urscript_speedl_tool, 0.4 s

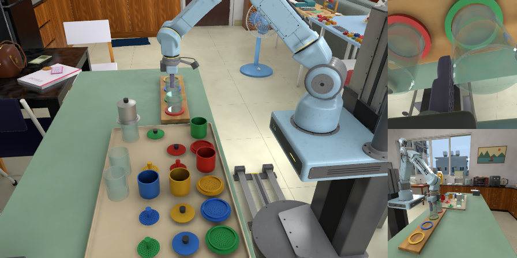R -86 506 1124, -1 100 1, -9 -1 100, 57. Base. Camera 1428, 0 54 84, 100 0 0

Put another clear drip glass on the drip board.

speedl(in_tool([-0.006, -0.001, 0.023, 0.02, 0.00, 0.00]), a=5)
rq_move(85)
set_base([0.000, 0.000, 0.000])
